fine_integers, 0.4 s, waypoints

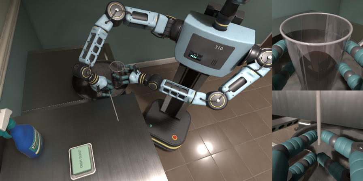R 406 -388 68, -37 37 -85, 60 -60 -53, 1, tips 19 -6 131, 19 11 131, -19 6 131, -19 -8 131. L 294 -391 115, 2 -98 -20, -100 -2 0, 71, tips 19 41 131, 19 -45 131, -19 -41 131, -19 38 131. Camera 850 -74 785, -58 -21 -79, -45 89 10
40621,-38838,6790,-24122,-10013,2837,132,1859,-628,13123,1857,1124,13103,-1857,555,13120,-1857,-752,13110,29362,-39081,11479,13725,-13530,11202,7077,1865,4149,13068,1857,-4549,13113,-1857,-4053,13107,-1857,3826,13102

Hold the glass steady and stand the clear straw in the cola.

40626,-38872,7887,-24121,-10013,2841,31,1859,70,12857,1857,104,12799,-1857,-269,12689,-1857,-44,12752,29431,-38991,11270,13783,-13561,11172,5617,1857,2252,12821,1857,-1400,12713,-1857,-915,12418,-1857,806,12422
